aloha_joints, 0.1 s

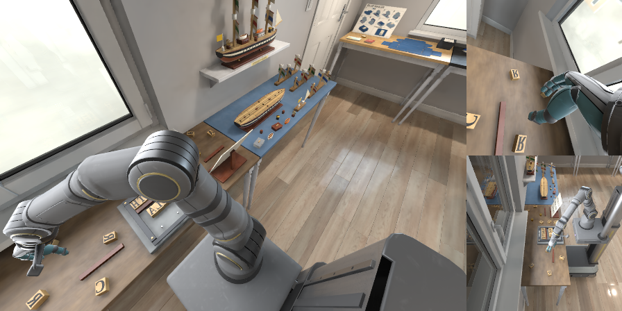R joints -14 21 32 102 -16 24 4, 423 346 167, 0 -2 -100, 67 75 -2, 47, tips 12 9 105, 17 69 105, 4 69 105. Torso joints 488. Base. Head -48 50. Camera -9 102 697, 43 -49 -76, -75 -67 0
[-0.239, 0.370, 0.552, 1.784, -0.281, 0.419, 0.076, 0.58, 0.012, 0.009, 0.105, 0.017, 0.069, 0.105, 0.004, 0.069, 0.105, 0.488, 0.000, 0.000, 0.000, -0.843, 0.865]

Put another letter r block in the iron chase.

[-0.179, 0.781, 0.766, 1.485, -0.299, 0.494, -0.420, 0.58, 0.013, 0.009, 0.105, 0.017, 0.069, 0.105, 0.004, 0.070, 0.105, 0.488, 0.000, 0.000, 0.000, -0.842, 0.864]
